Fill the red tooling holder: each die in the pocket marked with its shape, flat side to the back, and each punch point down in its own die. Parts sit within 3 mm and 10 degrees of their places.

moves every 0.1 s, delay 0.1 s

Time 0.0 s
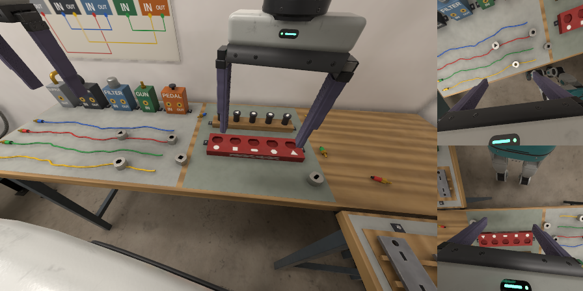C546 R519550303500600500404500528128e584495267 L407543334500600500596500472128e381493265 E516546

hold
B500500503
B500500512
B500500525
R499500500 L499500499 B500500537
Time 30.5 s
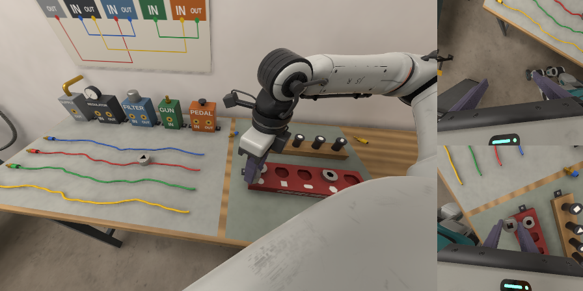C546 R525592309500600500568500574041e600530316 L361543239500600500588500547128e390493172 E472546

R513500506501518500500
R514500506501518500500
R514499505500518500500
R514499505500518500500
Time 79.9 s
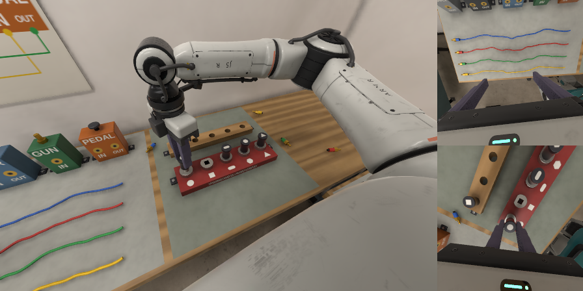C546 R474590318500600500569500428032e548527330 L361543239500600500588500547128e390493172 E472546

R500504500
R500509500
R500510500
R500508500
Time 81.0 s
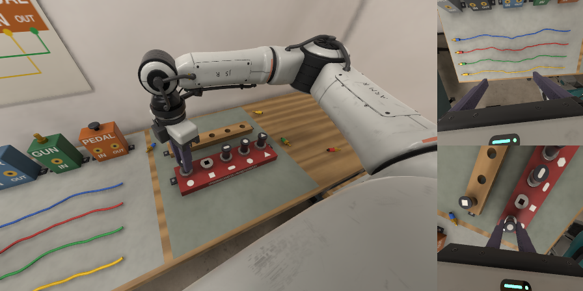C546 R474595318500600500569500428032e548529330 L361543239500600500588500547128e390493172 E472546

hold
hold
hold
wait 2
R500489500
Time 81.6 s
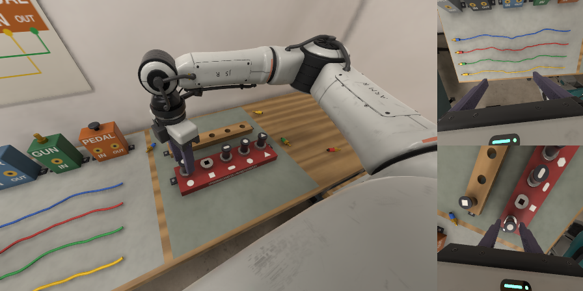C546 R474595318500600500569500428052e548529330 L361543239500600500588500547128e390493172 E472546

R499478502500499500500
R494478514500493500500
R488485528500488500500
R484493537500485500500
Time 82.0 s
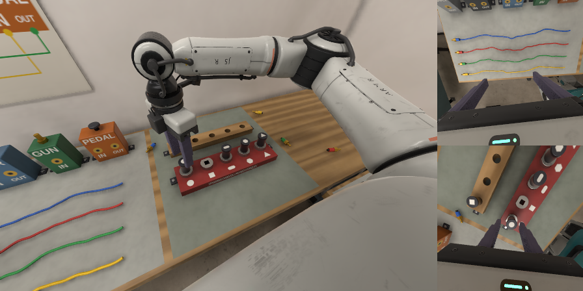C546 R472587323500600500574500433052e546526330 L361543239500600500588500547128e390493173 E472546

R482498541500484500500
R482502542501484500500
R482505541501484500500
R486515531501486500500
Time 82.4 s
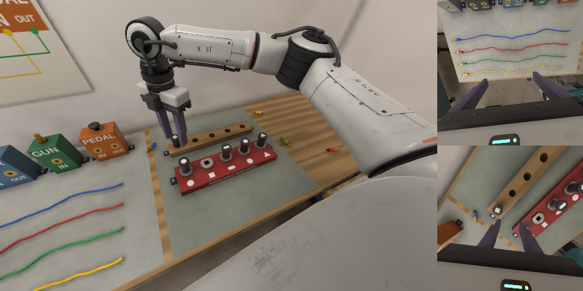C546 R463586343501600499589499455052e536527328 L361543239500600500588500547128e390493172 E472546

R492526519501490501500
R496527509501495501500
R499521503
R500512501
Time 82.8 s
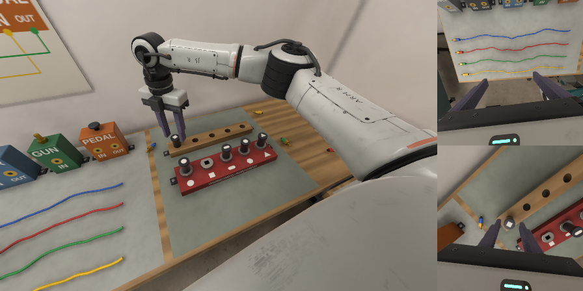C546 R461596348500600499593499464052e533532328 L361543239500600500588500547128e390493172 E472546

hold
hold
hold
R500500500500500500467
hold
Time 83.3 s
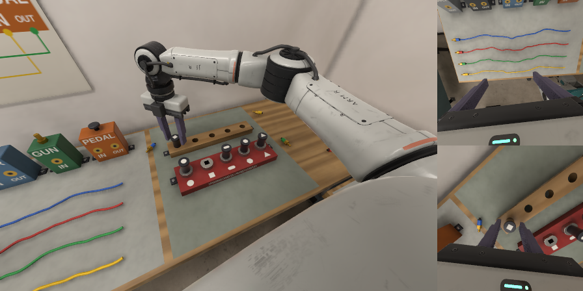C546 R461598348500600500593500464052e533533328 L361543239500600500588500547128e390493172 E472546

hold
hold
hold
hold
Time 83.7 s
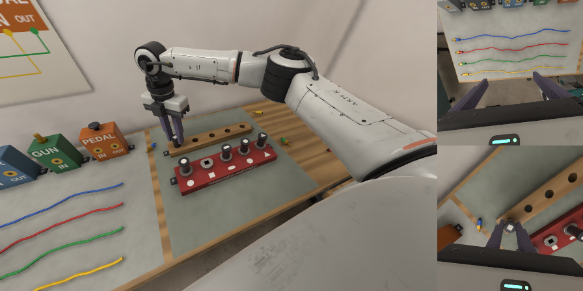C546 R461598348500600500593500464032e533533328 L361543239500600500588500547128e390493172 E472546

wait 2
R500488499
R501476498500501500500
R508468494501505500500
R517468487501510500500
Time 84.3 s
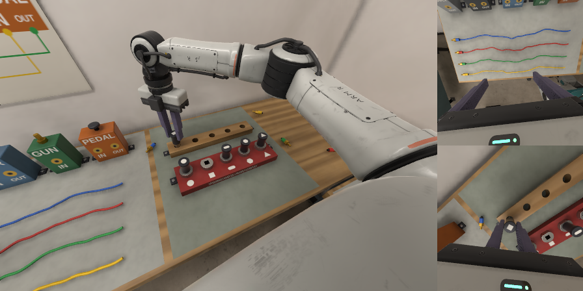C546 R463589347500600500592500461032e535528328 L361543239500600500588500547128e390493172 E472546

R527477480500513500500
R534489474499514500500e538492505
R537496472499514500500e540496504
R537499471499513500500e537499502
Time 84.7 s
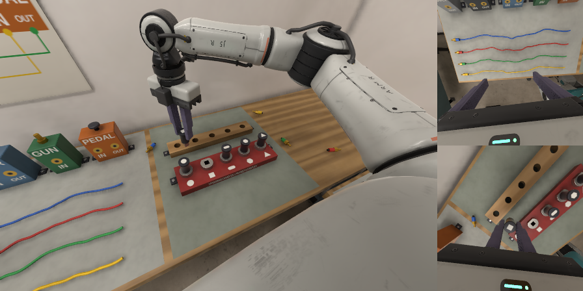C546 R478583335499600501581501441032e551525330 L361543239500600500588500547128e390493172 E472546

R535502473499512499500e534500500
R530505476499512499500e529502499
R520510484499509499500e519504499
R510514492499506499500e510506500
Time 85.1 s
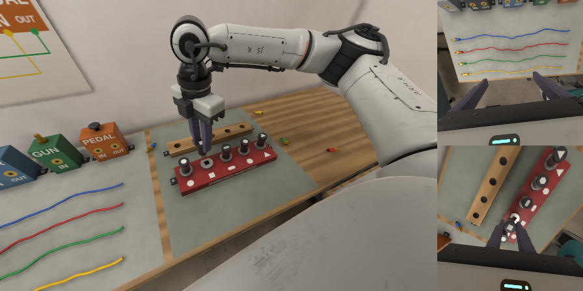C546 R489586326500600501571501430032e564525330 L361543239500600500588500547128e390493172 E472546

R504510497e504503500
R501503499499501500500
R500499499
hold
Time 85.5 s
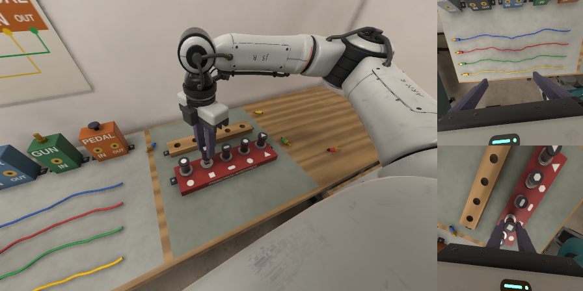C546 R490588325500600500569500428032e565526330 L361543239500600500588500547128e390493172 E472546

hold
R500501500
R499503500
R500504500
R500504500
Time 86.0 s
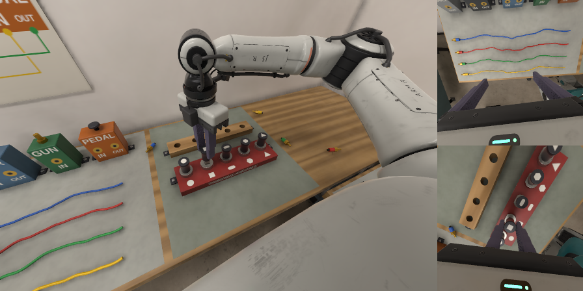C546 R490589325500600500569500428032e565527330 L361543239500600500588500547128e390493172 E472546

hold
hold
hold
R500504500
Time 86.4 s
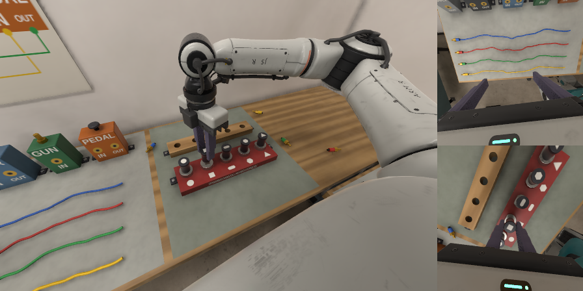C546 R490590325500600500569500428032e565527330 L361543239500600500588500547128e390493172 E472546

R500509500
R500510500
R500507500
R500504500
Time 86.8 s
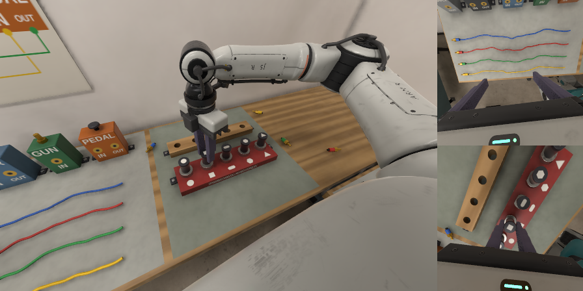C546 R490594325500600500569500428032e565529330 L361543239500600500588500547128e390493172 E472546

hold
hold
hold
R500501500500500500520
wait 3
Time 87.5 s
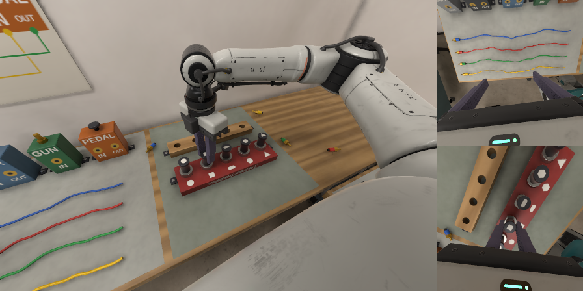C546 R490594326500600500569500428032e565529330 L361543239500600500588500547128e390493173 E472546

hold
hold
hold
hold
R500489500
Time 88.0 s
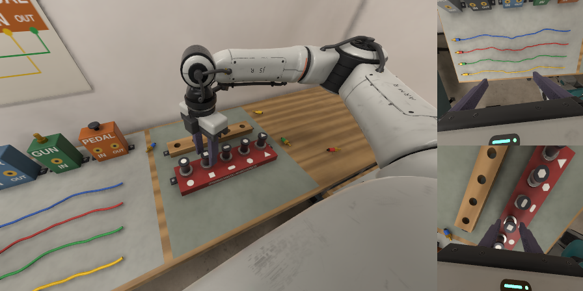C546 R490595326500600500569500428052e565529330 L361543239500600500588500547128e390493172 E472546

R501476499
R501464497
R503458494
R507461486
